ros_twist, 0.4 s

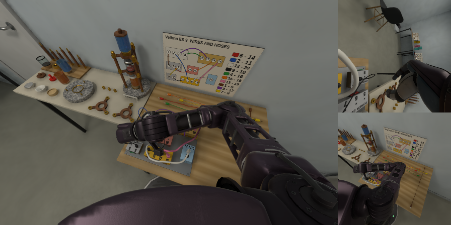R 322 129 194, 51 11 -85, -22 98 0, 15, tips 13 20 104, 13 59 105, 6 36 63, -9 34 56, -18 33 49. Base. Head -5 57. Camera 121 -7 646, 54 -4 -84, -8 -100 0

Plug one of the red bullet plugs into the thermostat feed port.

twist: {linear: {x: 0.092, y: -0.113, z: 0.050}, angular: {x: 0.01, y: -0.03, z: -0.66}}
gripper: {position: 0.016}
thumb: {thumb_x: 0.000, thumb_y: 0.000, thumb_z: 0.000}
index: {index_x: 0.000, index_y: 0.000, index_z: 0.000}
middle: {middle_x: 0.000, middle_y: 0.000, middle_z: 0.000}
ring: {ring_x: 0.000, ring_y: 0.000, ring_z: 0.000}
little: {little_x: 0.000, little_y: 0.000, little_z: 0.000}
cmd_vel: {linear: {x: 0.000, y: 0.000}, angular: {z: 0.000}}
head: {pan: 0.00, tilt: 0.00}
